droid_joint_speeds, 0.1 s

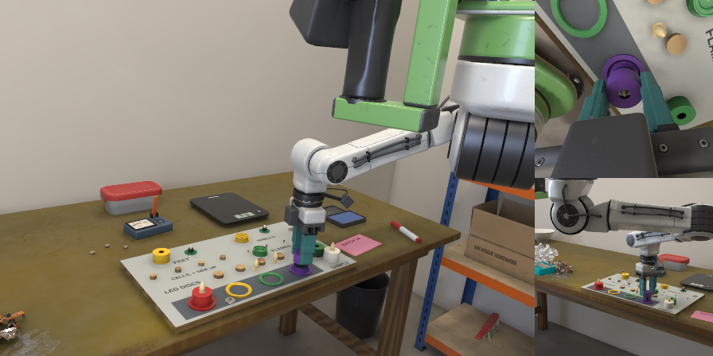R joints 78 90 -114 135 72 -74 6, 685 -134 797, 0 0 -100, 82 -57 0, 37. Torso joints 341. Camera 247 626 1234, 56 -77 -29, -79 -60 7

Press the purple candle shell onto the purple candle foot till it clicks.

[-0.01, -0.08, -0.10, -0.04, -0.12, 0.02, 0.01, 0.71, 0.000]
